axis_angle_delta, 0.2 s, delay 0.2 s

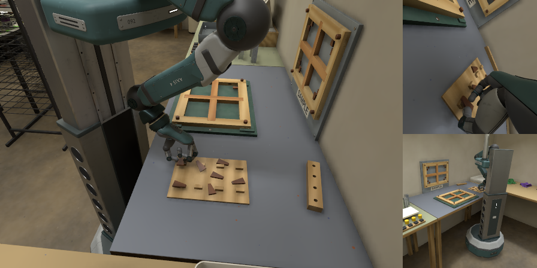R 223 24 820, 16 -26 -95, 85 53 0, 5, tips 18 32 107, 18 60 108, 7 44 68. Base. Camera 586 -389 1366, -45 65 -62, 82 58 1

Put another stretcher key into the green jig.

position: 0.1 0.1 2.0; rotation: -0.53 -0.78 -0.33 0.1; gripper: 0.1; thumb: 0.0 0.2 -0.1; index: 0.0 -0.4 -0.2; middle: 0.0 0.1 -0.1
base: 0.0 0.0 0.0
